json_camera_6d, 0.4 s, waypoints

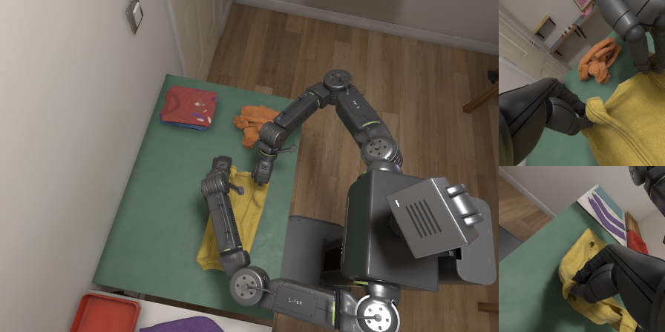R 52 50 1095, -6 32 95, -26 91 -33, 1, tips 12 28 105, 18 41 105, 4 42 105, -11 39 103, -23 39 92. L -83 15 1100, -5 25 97, -15 96 -25, 2, tips 12 -30 105, 18 -45 106, 8 -45 106, -11 -39 103, -24 -40 92. Base. Camera 1155, 7 -36 -93
{"right": {"position": [0.052, 0.050, 1.095], "rotation": [0.964, 0.264, -0.032, -0.260, 0.909, -0.325], "gripper": 0.001, "thumb": [0.012, 0.028, 0.105], "index": [0.018, 0.041, 0.105], "middle": [0.004, 0.042, 0.105], "ring": [-0.011, 0.039, 0.103], "little": [-0.023, 0.039, 0.092]}, "left": {"position": [-0.083, 0.015, 1.100], "rotation": [0.988, 0.157, 0.010, -0.149, 0.956, -0.254], "gripper": 0.002, "thumb": [0.012, -0.030, 0.105], "index": [0.018, -0.045, 0.106], "middle": [0.008, -0.045, 0.106], "ring": [-0.011, -0.039, 0.103], "little": [-0.024, -0.040, 0.092]}, "base": [0.000, 0.000, 0.000]}

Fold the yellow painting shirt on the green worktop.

{"right": {"position": [0.042, 0.075, 1.048], "rotation": [0.964, 0.265, -0.030, -0.262, 0.916, -0.304], "gripper": 0.001, "thumb": [0.018, 0.065, 0.084], "index": [0.015, 0.020, 0.094], "middle": [0.004, 0.031, 0.099], "ring": [-0.011, 0.039, 0.103], "little": [-0.023, 0.040, 0.092]}, "left": {"position": [-0.092, 0.041, 1.054], "rotation": [0.980, 0.198, -0.001, -0.194, 0.963, -0.187], "gripper": 0.000, "thumb": [0.018, -0.067, 0.083], "index": [0.016, -0.022, 0.095], "middle": [0.005, -0.034, 0.100], "ring": [-0.011, -0.039, 0.103], "little": [-0.023, -0.040, 0.092]}, "base": [0.000, 0.000, 0.000]}
